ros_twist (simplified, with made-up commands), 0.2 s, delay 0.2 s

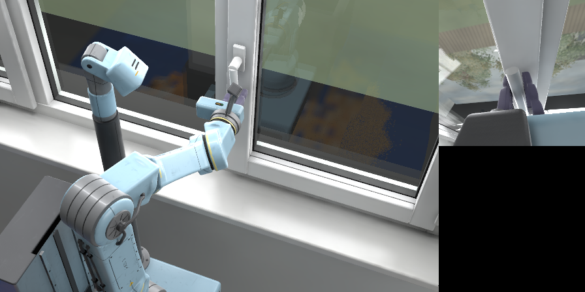R 143 438 1332, 1 100 0, -100 1 -6, 16. Camera 474 -536 2287, -25 62 -74, 93 37 0

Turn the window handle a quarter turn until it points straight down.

twist: {linear: {x: -0.011, y: 0.001, z: 0.002}, angular: {x: 0.01, y: 0.14, z: 0.00}}
gripper: {position: 0.001}
